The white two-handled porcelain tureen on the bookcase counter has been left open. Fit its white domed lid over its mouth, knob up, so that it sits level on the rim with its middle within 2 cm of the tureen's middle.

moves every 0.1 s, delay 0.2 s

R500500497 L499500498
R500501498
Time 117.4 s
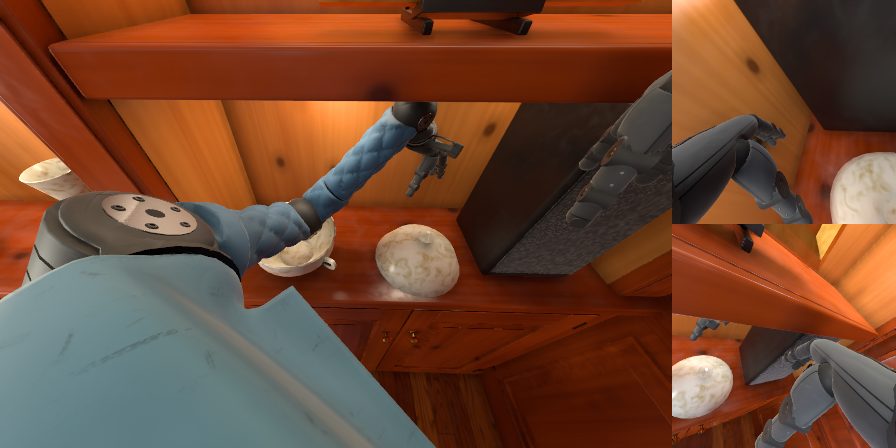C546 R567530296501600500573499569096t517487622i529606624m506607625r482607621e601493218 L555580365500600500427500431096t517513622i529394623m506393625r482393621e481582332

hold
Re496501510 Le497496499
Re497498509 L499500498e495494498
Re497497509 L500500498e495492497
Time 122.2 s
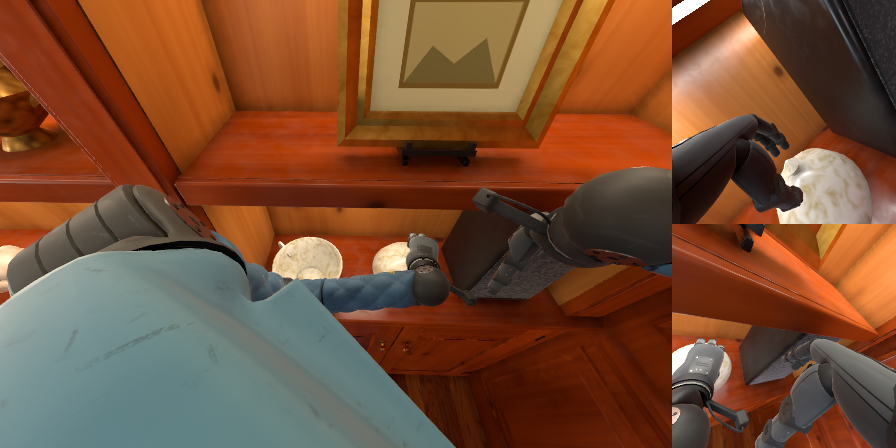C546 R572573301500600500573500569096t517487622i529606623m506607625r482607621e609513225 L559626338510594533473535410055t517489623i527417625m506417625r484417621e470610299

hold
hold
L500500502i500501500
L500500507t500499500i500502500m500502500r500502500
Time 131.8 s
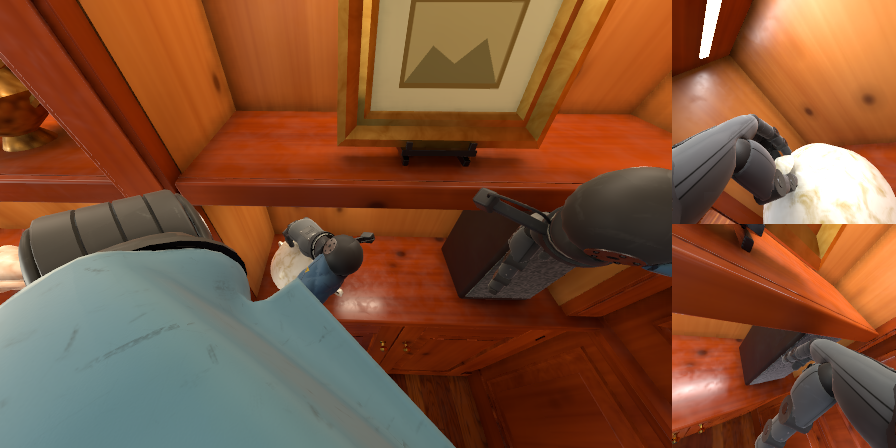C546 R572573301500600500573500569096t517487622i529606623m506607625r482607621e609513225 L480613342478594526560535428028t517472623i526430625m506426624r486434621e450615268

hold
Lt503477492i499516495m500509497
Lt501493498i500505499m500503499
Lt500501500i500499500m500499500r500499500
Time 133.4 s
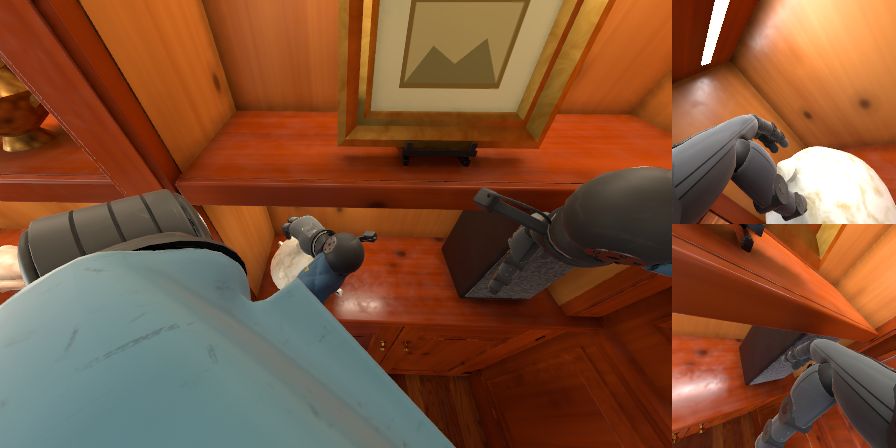C546 R572573301500600500573500569096t517487622i529606623m506607625r482607621e609513225 L483609341479594528556535425083t517505623i528407625m506403625r483409622e452615269

L546499492503514501500m500502500e519501512
L551499491503515501500e520500513
L553500491503516501500e522499512
L552500491503516501500e523499511
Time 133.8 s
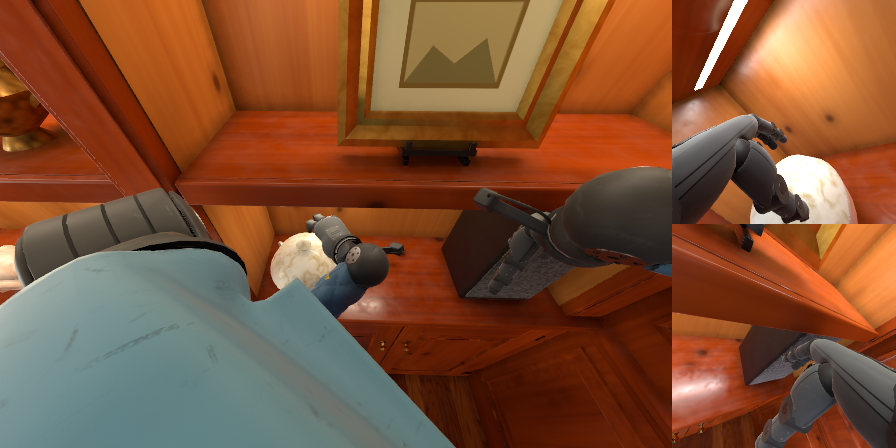C546 R572573301500600500573500569096t517487622i529606623m506607625r482607621e609513225 L502608339484592536539539417085t517504623i528403625m506402625r483403621e459615272

L547500492502514501500e521499511
L540499493502512500500
L528500494501509500500
L516500496501505500500
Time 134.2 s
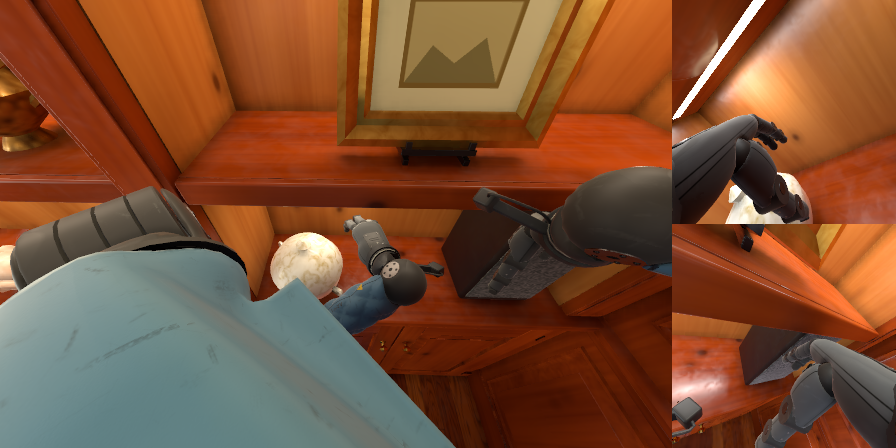C546 R572573301500600500573500569096t517487622i529606623m506607625r482607621e609513225 L523608337490590542521543412085t517504623i528403625m506402625r483403621e467615274

L507500497
hold
hold
L500499498500501500500
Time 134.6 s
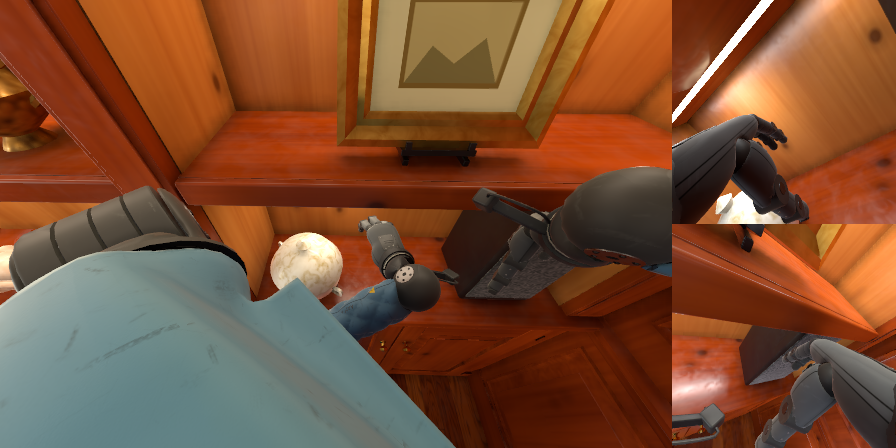C546 R572573301501600500573500569096t517487622i529606623m506607625r482607621e609513225 L527608336492590543517544412085t517504623i528403625m506402625r483403621e469615274

hold
L499500498
hold
hold
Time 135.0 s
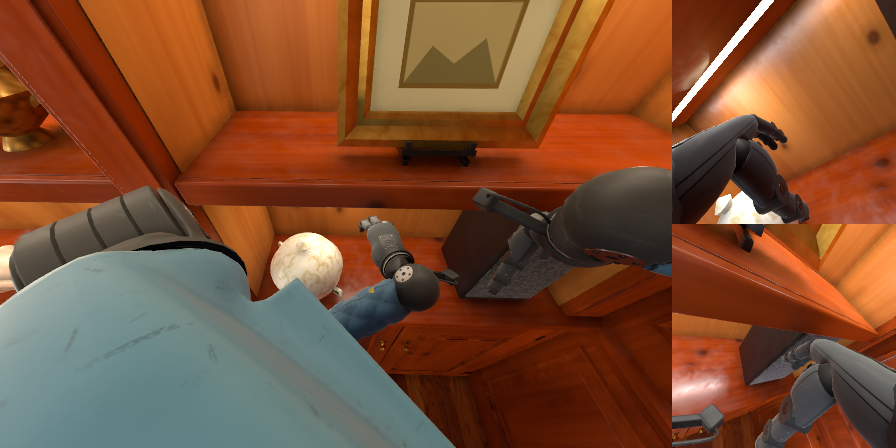C546 R572573301500600500573500569096t517487622i529606623m506607625r482607621e609513225 L527608336492590543516543411085t517504623i528403625m506402625r483403621e469615274

hold
hold
hold
hold
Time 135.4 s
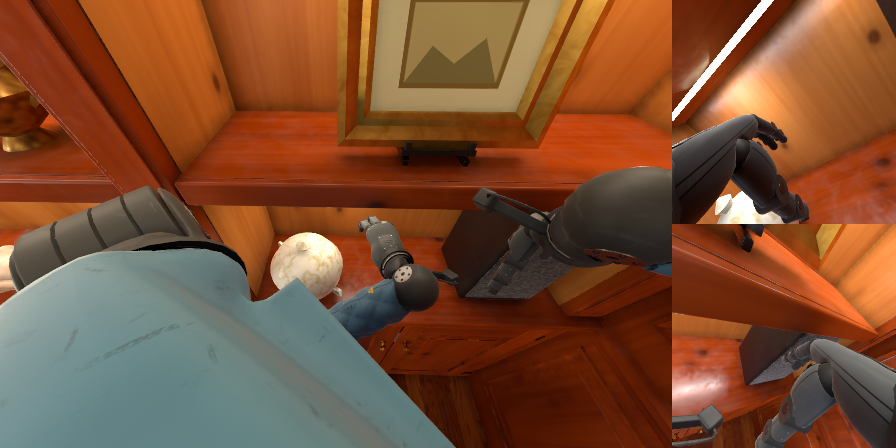C546 R572573301500600500573500569096t517487622i529606623m506607625r482607621e609513225 L527608336492590543516543411085t517504623i528403625m506402625r483403621e468615274

hold
hold
hold
hold
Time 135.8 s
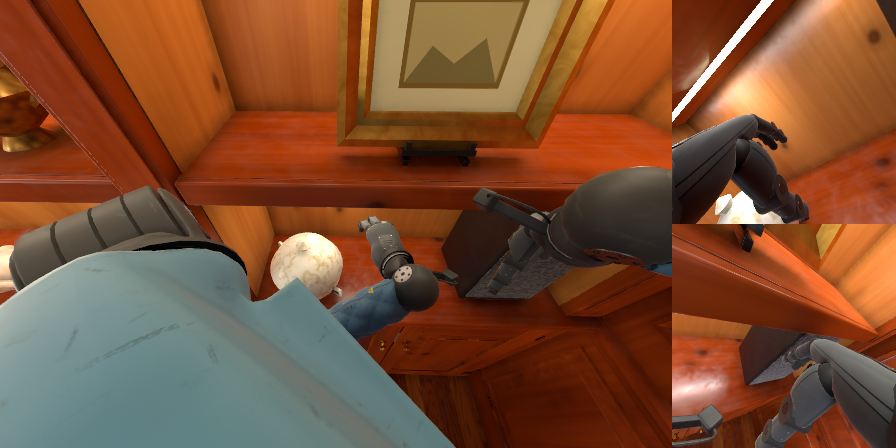C546 R572573301500600500573500569096t517487622i529606623m506607625r482607621e609513225 L527608336492590543516543411085t517504623i528403625m506402625r483403621e468615274

hold
hold
hold
hold
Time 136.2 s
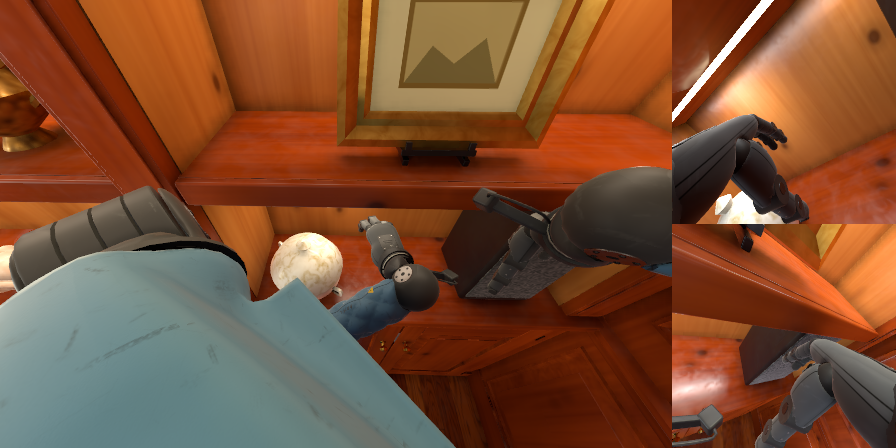C546 R572573301500600500573500569096t517487622i529606623m506607625r482607621e609513225 L527608336492590543516543411085t517504623i528403625m506402625r483403621e468615274

done
